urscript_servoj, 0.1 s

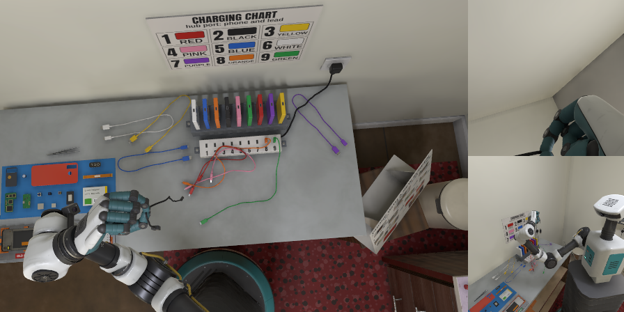R joints 52 -7 93 -125 -88 -8, 351 -308 1440, -70 -68 -19, 33 -56 76, 0, tips 17 38 106, 20 48 107, 7 45 62, -10 43 56, -22 42 51. Torso joints 430. Base. Camera 230 -402 2091, 12 -12 -99, -75 -66 -1
servoj([0.9093, -0.1283, 1.6190, -2.1901, -1.5285, -0.1398])
rq_move(255)
set_thumb([0.017, 0.038, 0.106])
set_index([0.020, 0.048, 0.107])
set_middle([0.007, 0.045, 0.062])
set_ring([-0.010, 0.043, 0.056])
set_little([-0.022, 0.042, 0.051])
set_torso([0.430])
set_base([0.000, 0.000, 0.0000])

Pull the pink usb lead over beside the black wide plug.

servoj([0.9095, -0.1273, 1.6181, -2.1889, -1.5292, -0.1396])
rq_move(254)
set_thumb([0.018, 0.043, 0.104])
set_index([0.021, 0.042, 0.103])
set_middle([0.007, 0.045, 0.063])
set_ring([-0.011, 0.043, 0.055])
set_little([-0.021, 0.041, 0.051])
set_base([0.000, 0.000, -0.0224])
